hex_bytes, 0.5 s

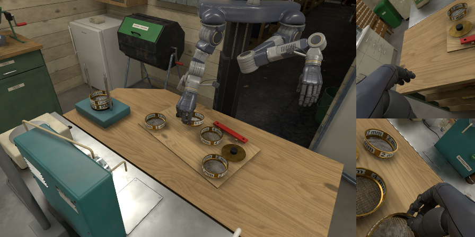R 63 643 821, 0 100 0, -38 0 -93, 0, tips 16 40 124, 24 52 125, 4 50 125, -10 41 57, -22 41 52. L 561 524 868, 0 100 0, 27 0 96, 96, tips 15 12 123, 21 -106 124, 4 -106 125, -13 -107 122, -28 -104 102. Base. Camera 1593, 1 61 79, 100 -2 0

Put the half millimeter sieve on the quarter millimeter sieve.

7DC7FB7CF7FF80080EFF38098417D37F77EB7F77FD7EE7F47F58157F47FE8047F1800800800800800800000800800800800800800800800800800800800800800800800800800
